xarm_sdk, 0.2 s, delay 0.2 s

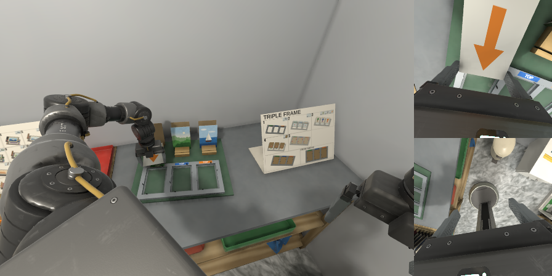R 379 -73 409, 0 0 -100, 0 -100 0, 110. L 368 646 62, 0 0 -100, 82 -57 0, 99. Head 42 41. Camera 112 57 732, 56 50 -66, 67 -74 0
right.set_servo_cartesian([379.0, -72.5, 408.8, 180.0, 0.0, 0.0])
right.set_gripper_position(850)
left.set_servo_cartesian([368.3, 646.0, 62.4, -180.0, -0.1, 55.2])
left.set_gripper_position(765)
head.move(41.9, 41.2)

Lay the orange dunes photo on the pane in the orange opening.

right.set_servo_cartesian([379.5, -72.9, 408.7, 180.0, 0.0, 0.0])
left.set_servo_cartesian([420.1, 570.8, 65.3, -180.8, -0.3, 96.1])
left.set_gripper_position(719)
